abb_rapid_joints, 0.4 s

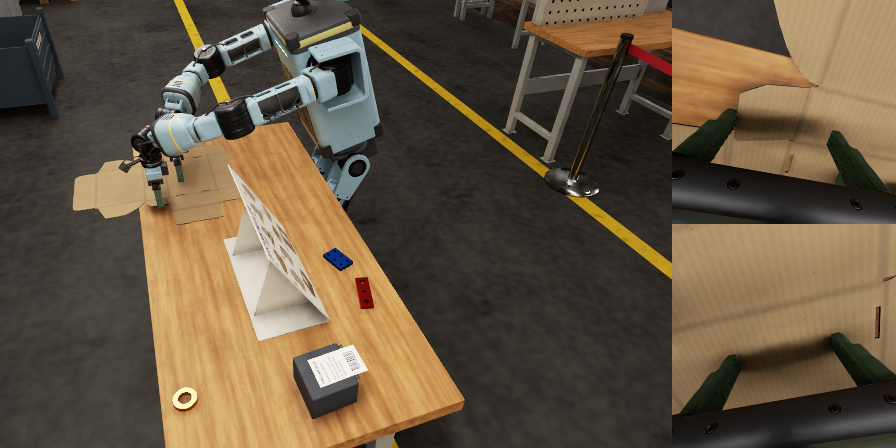R joints 90 2 -101 57 -98 72 -123, 530 -6 815, 0 0 -100, 2 -100 0, 102. L joints 95 15 -103 49 94 -69 35, 608 162 839, 0 -5 -100, 2 -100 5, 102. Torso joints 479. Base. Camera 532 1650 1810, -28 -74 -62, -94 33 3
T_ROB_R: MoveAbsJ [90.3,2.0,-100.8,56.9,-97.7,72.3,-123.3], vmax, fine, tool0;
T_ROB_R: g_MoveTo 102.0;
T_ROB_L: MoveAbsJ [94.9,15.4,-103.0,49.1,94.2,-69.0,35.2], vmax, fine, tool0;
T_ROB_L: g_MoveTo 101.6;
Set_torso [478.5];
Set_base [0.0,0.0,0.0];

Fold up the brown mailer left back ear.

T_ROB_R: MoveAbsJ [88.7,-1.4,-102.4,51.3,-98.6,72.8,-124.2], vmax, fine, tool0;
T_ROB_R: g_MoveTo 104.0;
T_ROB_L: MoveAbsJ [96.6,17.6,-101.5,51.8,97.9,-68.5,33.8], vmax, fine, tool0;
T_ROB_L: g_MoveTo 100.0;
Set_base [0.1,-0.1,0.0];
